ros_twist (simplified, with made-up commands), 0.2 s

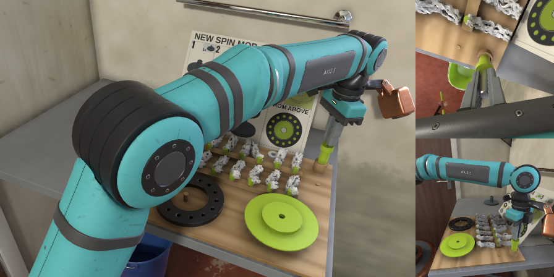R 790 -443 114, 0 0 -100, 88 48 0, 11. Camera 53 -305 545, 80 20 -56, 28 -96 7

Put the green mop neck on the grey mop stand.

twist: {linear: {x: 0.003, y: 0.003, z: 0.046}, angular: {x: 0.00, y: 0.00, z: 0.00}}
gripper: {position: 0.000}
